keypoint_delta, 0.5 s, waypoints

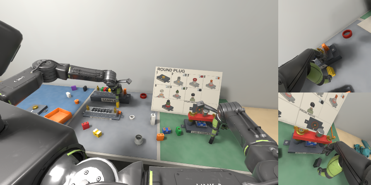R 384 498 461, 0 100 -1, 61 1 79, 50, tips 15 15 124, 24 79 125, 6 79 125, -10 40 66, -21 39 60. L -129 501 750, 1 100 1, -5 1 -100, 50, tips 15 -15 125, 23 -79 125, 6 -79 126, -10 -41 66, -22 -39 60. Base. Camera 1463, 1 52 85, 100 -2 0

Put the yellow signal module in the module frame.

R511507499500500496504499505t500500500i500500500m500500499r500501500l500500500 L500500500499500505499500496t500500500i500500500m500500500r500500500l500500500 B500500500
